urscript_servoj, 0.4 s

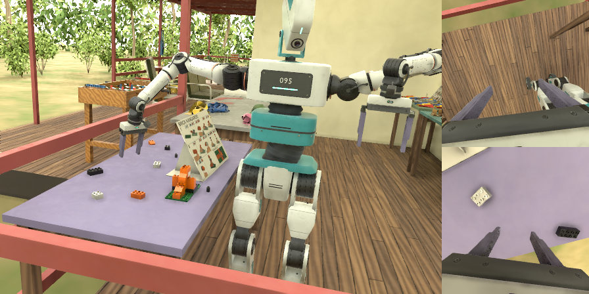R joints 69 116 -113 89 -95 49 -84, 80 -725 73, -12 -21 -97, 88 -47 0, 84. L joints -3 114 12 124 114 -84 36, 329 363 326, 0 0 -100, 0 -100 0, 128. Torso joints 398. Base. Camera 1666 167 618, -93 -25 -26, -28 96 7
servoj([1.2010, 2.0333, -1.9775, 1.5558, -1.6622, 0.8486, -1.4649]) # right
rq_move(88) # right
servoj([-0.0459, 1.9812, 0.2042, 2.1697, 1.9946, -1.4610, 0.6281]) # left
rq_move(0) # left
set_torso([0.398])
set_base([0.000, 0.000, 0.0000])

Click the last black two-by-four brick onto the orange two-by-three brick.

servoj([1.1988, 2.0290, -1.9758, 1.5523, -1.6633, 0.8520, -1.4626]) # right
servoj([-0.0810, 1.9985, 0.2227, 2.1567, 2.0010, -1.4460, 0.6237]) # left
set_base([0.010, 0.000, 0.0432])
